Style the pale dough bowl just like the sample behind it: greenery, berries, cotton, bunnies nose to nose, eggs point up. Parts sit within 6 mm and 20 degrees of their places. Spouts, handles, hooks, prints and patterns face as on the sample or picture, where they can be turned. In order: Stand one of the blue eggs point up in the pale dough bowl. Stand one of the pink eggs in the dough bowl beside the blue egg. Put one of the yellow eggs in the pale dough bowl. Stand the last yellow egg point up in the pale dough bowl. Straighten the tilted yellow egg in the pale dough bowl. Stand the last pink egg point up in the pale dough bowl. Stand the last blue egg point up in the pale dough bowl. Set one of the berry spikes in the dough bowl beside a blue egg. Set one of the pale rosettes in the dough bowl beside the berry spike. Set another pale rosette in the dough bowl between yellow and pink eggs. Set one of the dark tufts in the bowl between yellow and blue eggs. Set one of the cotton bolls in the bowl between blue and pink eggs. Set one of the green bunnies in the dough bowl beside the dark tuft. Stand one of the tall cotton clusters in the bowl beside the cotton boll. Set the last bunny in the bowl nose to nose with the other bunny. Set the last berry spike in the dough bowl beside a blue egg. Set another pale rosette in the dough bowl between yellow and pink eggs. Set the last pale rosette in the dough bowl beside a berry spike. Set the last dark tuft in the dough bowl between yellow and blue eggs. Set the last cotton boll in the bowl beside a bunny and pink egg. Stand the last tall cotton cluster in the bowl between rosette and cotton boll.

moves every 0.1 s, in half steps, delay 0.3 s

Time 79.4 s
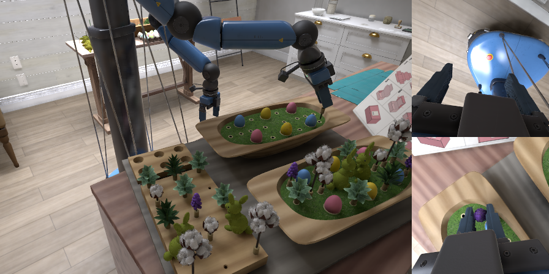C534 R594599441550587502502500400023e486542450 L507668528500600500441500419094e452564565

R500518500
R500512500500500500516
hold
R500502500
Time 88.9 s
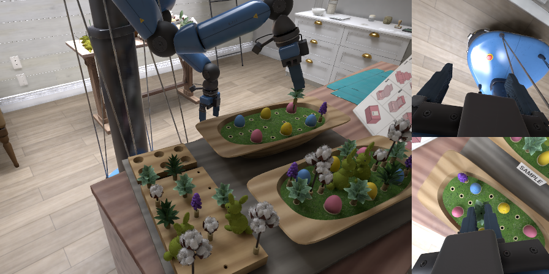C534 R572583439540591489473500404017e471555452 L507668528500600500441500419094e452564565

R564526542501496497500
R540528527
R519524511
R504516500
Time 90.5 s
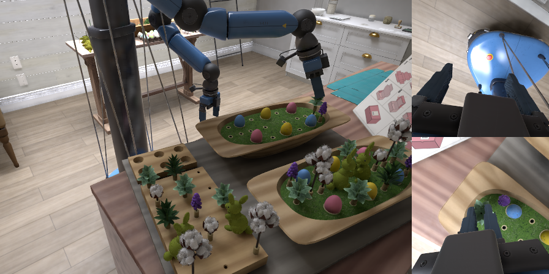C534 R593598454541591490476500403017e490538458 L507667528500600500441500419094e452564565

hold
hold
hold
hold
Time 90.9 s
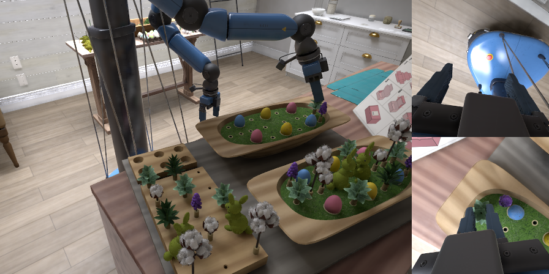C534 R594600454541591490476500403029e490538458 L507668528500600500441500419094e452564565

hold
hold
R497488499
R494474496
R478470487
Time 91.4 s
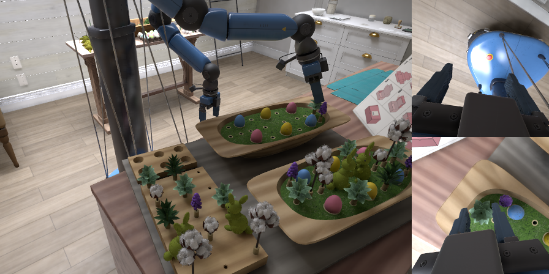C534 R594600454541591490476500403041e490538458 L507668528500600500441500419094e452564565

R457470472
R431478456499498498500
R416486448
R409494443
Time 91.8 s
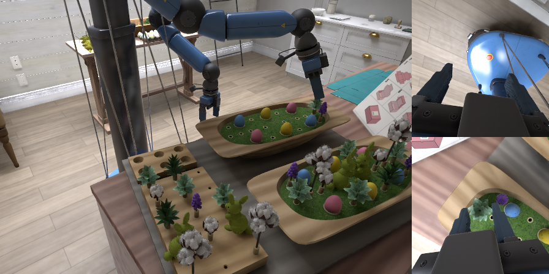C534 R591596452541591490476500403041e487541458 L507668528500600500441500419094e452564565

R411496442499498498500
R410502445
R410504445498498501500
R409504443500498500500
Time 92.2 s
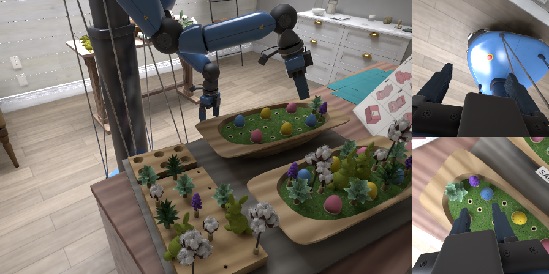C534 R574592442542590490477500403041e471555453 L507667528500600500441500419094e452564565

R409504443499498498500
R409506443499498498500
R411506444
R411508444500498500500
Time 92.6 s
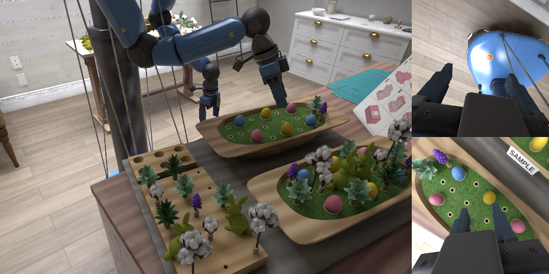C534 R555592429544590491479500402041e454564450 L507668528500600500441500419094e452564565

R411508444499498498500
R411508444
R411508444499498498500
R411508444
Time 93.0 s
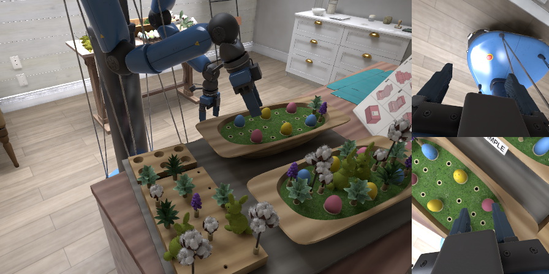C534 R535594417545589491480500402041e439569450 L507667528500600500441500419094e452564565

R410508445
R411510444498498501500
R411512444497498499500
R411510444
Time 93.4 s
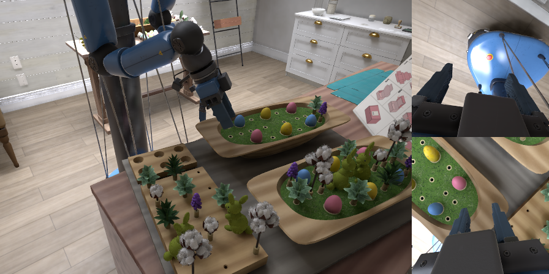C534 R515595404547588492482500402041e426571453 L507667528500600500441500419094e452564565

R411512444500498500500
R411514444500498500500
R412518445
R418520447499500498500
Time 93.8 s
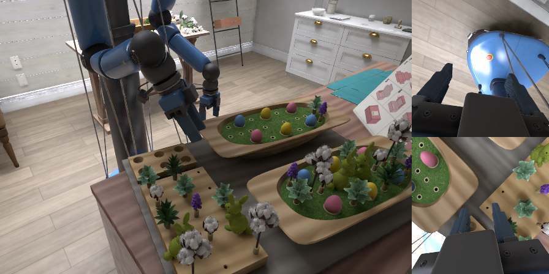C534 R495598392548587491483500401041e420571457 L507668528500600500441500419094e452564565

R427522452
R448524468500498500500
R473520482
R489510492
